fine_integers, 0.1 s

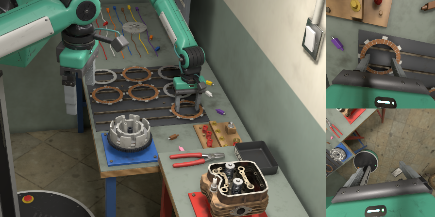R 394 -424 502, 0 0 -100, 0 -100 0, 110. L 543 302 21, 0 -1 -100, -91 -41 0, 64. Base. Camera 728 -1354 1138, -14 82 -56, 98 20 5
39439,-42357,50221,-31405,-8,38,11000,54280,30207,2083,26331,-16945,110,6394,0,0,0

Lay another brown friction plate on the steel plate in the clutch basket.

39413,-42344,50235,-31411,-7,20,11000,54340,30259,1903,26337,-16952,122,7594,-6,16,0
